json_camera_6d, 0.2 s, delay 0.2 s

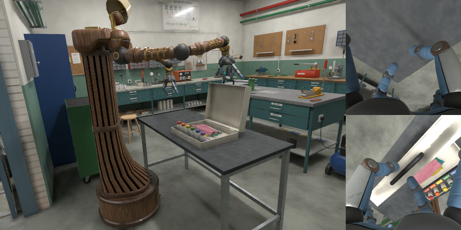R 449 -300 1647, 23 91 34, -88 35 -33, 32, tips 0 -26 179, 146 0 158, 0 26 179, -146 0 157. L -26 -226 2074, 6 97 25, -87 17 -46, 44, tips 0 32 179, 144 0 160, 0 -32 179, -146 0 158. Base. Camera 590, -5 -97 -26
{"right": {"position": [0.449, -0.300, 1.647], "rotation": [0.424, 0.222, -0.878, -0.876, 0.347, -0.335], "gripper": 0.032, "thumb": [0.000, -0.026, 0.179], "index": [0.146, 0.000, 0.158], "middle": [0.000, 0.026, 0.179], "ring": [-0.146, 0.000, 0.157]}, "left": {"position": [-0.026, -0.226, 2.074], "rotation": [0.483, 0.193, -0.854, -0.874, 0.167, -0.456], "gripper": 0.044, "thumb": [0.000, 0.032, 0.179], "index": [0.144, 0.000, 0.160], "middle": [0.000, -0.032, 0.179], "ring": [-0.146, 0.000, 0.158]}, "base": [0.000, 0.000, 0.000]}

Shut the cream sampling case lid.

{"right": {"position": [0.451, -0.291, 1.651], "rotation": [0.424, 0.223, -0.878, -0.876, 0.348, -0.335], "gripper": 0.032, "thumb": [0.000, -0.025, 0.179], "index": [0.146, 0.000, 0.158], "middle": [0.000, 0.025, 0.179], "ring": [-0.146, 0.000, 0.157]}, "left": {"position": [-0.026, -0.226, 2.074], "rotation": [0.483, 0.192, -0.854, -0.874, 0.167, -0.456], "gripper": 0.044, "thumb": [0.000, 0.032, 0.179], "index": [0.147, 0.000, 0.156], "middle": [0.000, -0.031, 0.179], "ring": [-0.145, 0.000, 0.158]}, "base": [0.000, 0.000, 0.000]}
